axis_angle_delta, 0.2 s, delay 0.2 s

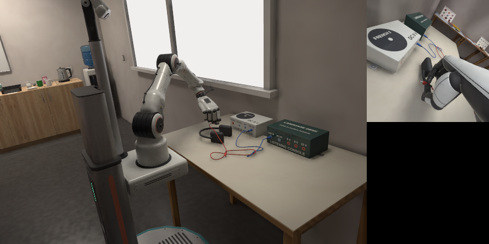R 602 243 58, 6 0 -100, -8 -100 0, 0, tips 26 54 154, 27 78 156, 9 64 89, -14 61 79, -31 60 72. Base. Camera -334 -1039 660, 46 82 -34, 85 -52 -10

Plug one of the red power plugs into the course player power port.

position: 5.7 -2.2 -0.3; rotation: -0.04 -0.30 0.95 1.8; thumb: 0.4 2.3 -1.2; index: 0.3 -2.1 -1.3; middle: 0.0 0.0 0.0; ring: 0.0 0.0 0.0; little: 0.1 0.0 0.0
base: 0.0 0.0 0.0
